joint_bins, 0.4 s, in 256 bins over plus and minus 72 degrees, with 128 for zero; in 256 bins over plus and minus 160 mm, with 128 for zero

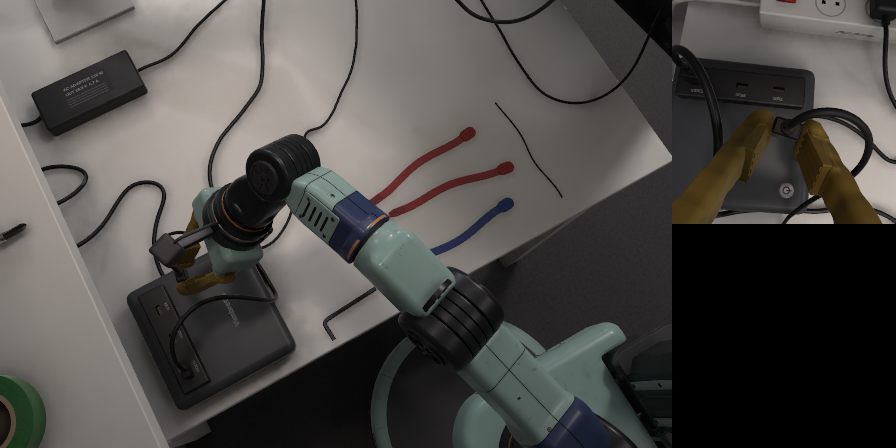R joints 71 55 40 36 74 -69, 326 -380 143, 61 -1 -79, -12 -99 -8, 17. Torso joints 577. Camera 252 -177 895, -13 -22 -97, -88 48 1

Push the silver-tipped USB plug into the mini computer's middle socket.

114 118 161 133 103 104 0 128
